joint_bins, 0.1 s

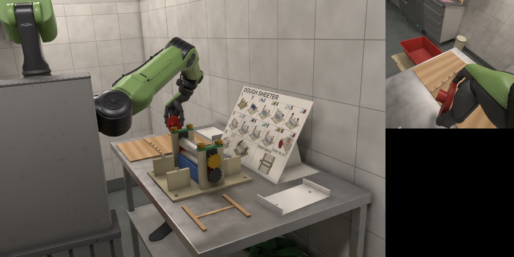R joints -49 132 62 61 115, 524 -453 135, -28 12 -95, 84 51 -19, 48, tips 16 4 125, 15 89 126, 6 46 63, -10 43 55. Torso joints 635. Base. Camera -876 -93 533, 91 -29 -28, -32 -95 -6

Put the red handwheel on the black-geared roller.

126 129 127 133 116 87 128 128 128 128 128 128 128 128 128 128 128 128 128 128 128 128
